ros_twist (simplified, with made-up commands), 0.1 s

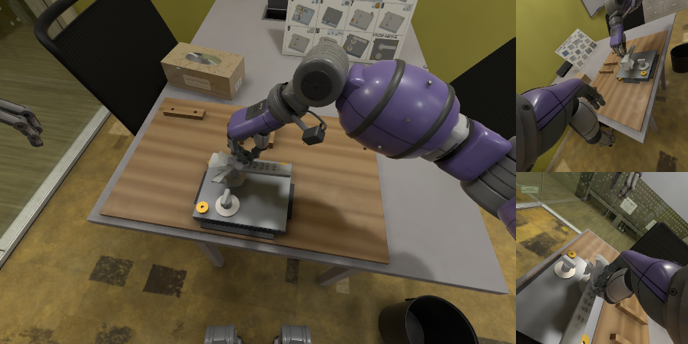R 454 18 851, 1 1 -100, 14 99 1, 0, tips 16 45 122, 23 56 125, 5 53 123, -10 43 56. L 387 388 964, 0 0 -100, -64 76 0, 59, tips 15 -10 125, 24 -84 125, 7 -84 125, -10 -40 66. Base. Head 0 58. Camera 170 0 1244, 53 0 -85, 0 -100 0

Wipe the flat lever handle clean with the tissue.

right_twist: {linear: {x: -0.021, y: -0.138, z: 0.000}, angular: {x: 0.00, y: 0.00, z: 0.00}}
right_gripper: {position: 0.000}
right_thumb: {thumb_x: 0.000, thumb_y: 0.000, thumb_z: 0.000}
right_index: {index_x: 0.000, index_y: 0.000, index_z: 0.000}
right_middle: {middle_x: 0.000, middle_y: 0.000, middle_z: 0.000}
right_ring: {ring_x: 0.000, ring_y: 0.000, ring_z: 0.000}
left_twist: {linear: {x: 0.000, y: 0.000, z: 0.000}, angular: {x: 0.00, y: 0.00, z: 0.00}}
left_gripper: {position: 0.059}
left_thumb: {thumb_x: 0.000, thumb_y: 0.000, thumb_z: 0.000}
left_index: {index_x: 0.000, index_y: 0.000, index_z: 0.000}
left_middle: {middle_x: 0.000, middle_y: 0.000, middle_z: 0.000}
left_ring: {ring_x: 0.000, ring_y: 0.000, ring_z: 0.000}
cmd_vel: {linear: {x: 0.000, y: 0.000}, angular: {z: 0.00}}
head: {pan: 0.00, tilt: 0.00}
